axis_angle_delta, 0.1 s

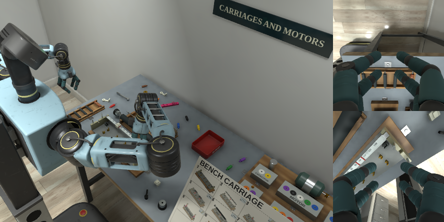R 349 -181 153, -14 15 -98, -68 -73 -2, 38, tips 18 -27 131, 19 27 131, -19 26 131, -19 -26 131. L 363 391 110, 0 0 -100, 100 0 0, 23, tips 19 20 131, 19 -19 131, -19 -20 131, -19 19 131. Base. Camera -157 -822 1039, 54 52 -66, 70 -71 3

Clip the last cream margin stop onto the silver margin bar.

right position: -1.6 -7.2 0.7; rotation: -0.03 0.06 1.00 18.8; thumb: 0.0 0.0 0.0; middle: 0.0 0.0 0.0; ring: 0.0 0.0 0.0
left position: 0.0 0.0 0.0; rotation: 1.00 -0.06 -0.01 0.1; gripper: 2.4; thumb: 0.0 0.0 0.0; index: 0.0 0.0 0.0; middle: 0.0 0.0 0.0; ring: 0.0 0.0 -0.1
base: 0.0 0.0 0.0
